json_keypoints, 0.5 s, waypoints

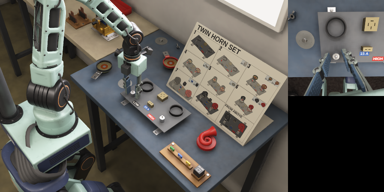R 363 -13 57, -1 0 -100, 25 -97 0, 36. Base. Camera -252 -791 1056, 46 52 -72, 76 -65 1
{"arm": {"points": [364.3, -12.5, 176.6, 356.3, 14.3, 56.5, 370.5, -40.3, 56.6]}, "base": [0.0, 0.0, 0.000]}

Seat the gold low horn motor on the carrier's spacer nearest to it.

{"arm": {"points": [369.9, 50.3, 216.0, 355.7, 97.7, 95.8, 383.0, 2.0, 96.1]}}
